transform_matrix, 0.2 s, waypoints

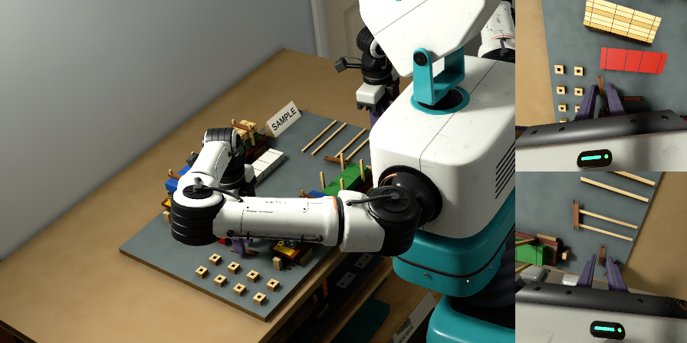R 349 -268 60, -1 0 -100, 5 -100 0, 25. L 454 162 43, 0 0 -100, 17 -99 0, 25. Base. Camera -486 1152 1203, 53 -61 -58, -81 -56 -15
right matrix: 0.999 0.051 -0.006 0.349 0.051 -0.999 0.002 -0.268 -0.006 -0.002 -1.000 0.060; gripper: 0.025
left matrix: 0.986 0.168 0.003 0.454 0.168 -0.986 0.001 0.162 0.003 0.000 -1.000 0.043; gripper: 0.025
base: 0.000 0.000 0.000

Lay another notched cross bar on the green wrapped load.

right matrix: 0.999 0.049 0.002 0.350 0.049 -0.999 -0.002 -0.270 0.001 0.003 -1.000 0.030
left matrix: 0.984 0.176 0.004 0.454 0.176 -0.984 -0.001 0.163 0.004 0.002 -1.000 0.042
